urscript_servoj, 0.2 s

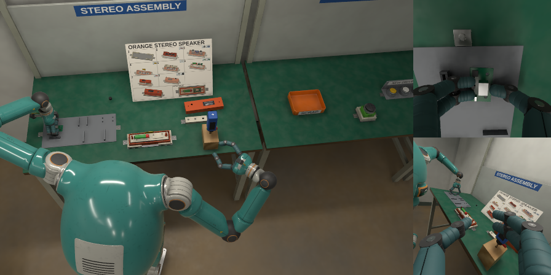R joints 14 41 75 122 137 -93 31, 291 -374 245, 48 87 -7, 80 -41 43, 35, tips 0 -26 145, 12 25 146, -12 25 146. L joints 98 111 -84 118 -83 69 43, 409 429 6, 1 0 -100, 98 21 1, 20, tips 0 19 130, 12 -18 131, -12 -18 130. Torso joints 347. Base. Camera -468 -360 1591, 51 3 -86, 14 -99 5
servoj([0.2505, 0.7079, 1.3145, 2.1325, 2.3922, -1.6284, 0.5388]) # right
rq_move(185) # right
set_thumb([0.000, -0.026, 0.145]) # right
set_index([0.012, 0.025, 0.146]) # right
set_middle([-0.012, 0.025, 0.146]) # right
servoj([1.7167, 1.9331, -1.4654, 2.0671, -1.4433, 1.1973, 0.7424]) # left
rq_move(214) # left
set_thumb([0.000, 0.019, 0.130]) # left
set_index([0.012, -0.018, 0.131]) # left
set_middle([-0.012, -0.018, 0.130]) # left
set_torso([0.347])
set_base([0.000, 0.000, 0.0000])

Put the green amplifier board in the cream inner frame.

rq_move(184) # right
set_thumb([0.000, -0.026, 0.146]) # right
set_index([0.012, 0.026, 0.147]) # right
set_middle([-0.012, 0.026, 0.147]) # right
rq_move(230) # left
set_thumb([0.000, 0.015, 0.130]) # left
set_index([0.012, -0.013, 0.131]) # left
set_middle([-0.012, -0.014, 0.130]) # left
set_base([0.000, 0.000, -0.0003])
